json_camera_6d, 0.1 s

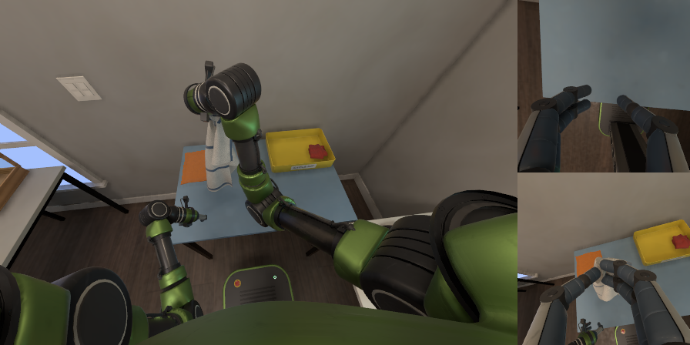R -136 -188 515, -10 -19 98, 99 6 11, 0, tips 0 -13 144, 12 3 145, -12 2 145. L -292 222 799, -2 41 91, 99 -12 8, 36, tips 0 28 146, 12 -26 147, -12 -26 147. Base. Head -8 56. Camera 1698, 0 -56 -83
{"right": {"position": [-0.136, -0.188, 0.515], "rotation": [0.077, -0.981, -0.180, 0.992, 0.058, 0.110], "gripper": 0.000, "thumb": [0.000, -0.013, 0.144], "index": [0.012, 0.003, 0.145], "middle": [-0.012, 0.002, 0.145]}, "left": {"position": [-0.292, 0.222, 0.799], "rotation": [-0.137, -0.907, 0.399, 0.990, -0.116, 0.076], "gripper": 0.036, "thumb": [0.000, 0.028, 0.146], "index": [0.012, -0.026, 0.147], "middle": [-0.012, -0.026, 0.147]}, "base": [0.000, 0.000, 0.000], "head": [-0.138, 0.978]}

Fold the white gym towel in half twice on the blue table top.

{"right": {"position": [-0.136, -0.187, 0.514], "rotation": [0.078, -0.981, -0.180, 0.992, 0.059, 0.111], "gripper": 0.000, "thumb": [0.000, -0.005, 0.140], "index": [0.012, -0.001, 0.143], "middle": [-0.012, -0.006, 0.142]}, "left": {"position": [-0.292, 0.223, 0.798], "rotation": [-0.137, -0.906, 0.400, 0.990, -0.116, 0.077], "gripper": 0.036, "thumb": [0.000, 0.027, 0.146], "index": [0.012, -0.026, 0.147], "middle": [-0.012, -0.025, 0.146]}, "base": [0.000, 0.000, 0.000], "head": [-0.139, 0.978]}
